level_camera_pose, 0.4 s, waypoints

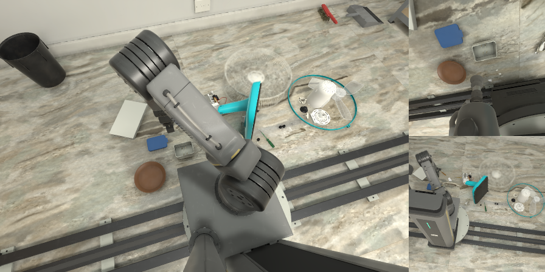R -156 789 395, 0 100 0, 96 0 27, 40. Base. Camera 1057, 0 91 42, 100 0 0
R461697349500600500596500527040 B500500500

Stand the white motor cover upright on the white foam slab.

R461694349
